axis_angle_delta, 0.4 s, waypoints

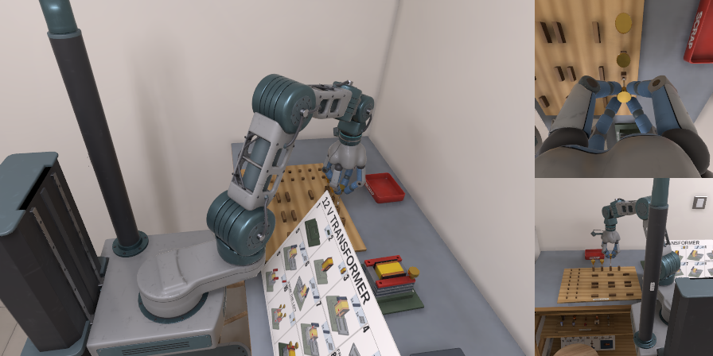R 540 271 121, 1 0 -100, 72 -70 0, 20, tips 0 -19 157, 20 0 156, 0 20 157, -20 0 157. Base. Camera 186 -508 764, 13 79 -60, 99 -15 2

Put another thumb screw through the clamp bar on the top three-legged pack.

position: 0.2 -0.6 3.4; rotation: -0.02 0.02 -1.00 2.0; gripper: 0.5; thumb: 0.0 0.5 -0.3; index: -0.7 0.0 -0.4; middle: 0.0 -0.7 -0.3; ring: 0.7 0.0 -0.4
base: 0.0 0.0 0.0
